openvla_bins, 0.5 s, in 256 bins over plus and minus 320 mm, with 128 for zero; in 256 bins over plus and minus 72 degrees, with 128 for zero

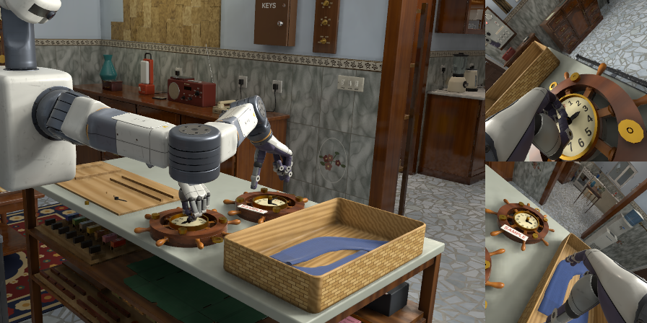R 72 51 1395, -3 97 25, 71 -16 68, 96, tips 15 -13 123, 24 106 124, 7 106 126, -9 40 66, -21 39 59. L -155 176 1559, -2 97 24, -53 -21 82, 0, tips 18 -41 96, 19 -56 106, 6 -43 69, -10 -41 62, -21 -40 56. Base. Camera 599, 3 -97 -25

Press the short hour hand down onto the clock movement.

128 128 128 128 128 128 255 128 128 128 128 128 128 128 128 128 128 128 128 128 128 128 128 130 128 128 128 128 1 128 128 128 128 128 128 128 128 128 128 128 128 128 128 128 128 128 128
